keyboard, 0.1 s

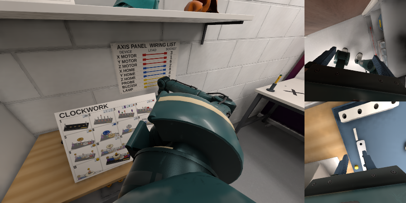R 68 461 557, 0 100 0, 93 0 36, 43. L -284 647 -115, -8 99 8, 18 -7 98, 110. Base. Head -72 34. Camera 1312, 0 57 82, 100 0 0

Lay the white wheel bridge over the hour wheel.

R> d1 f3 s6
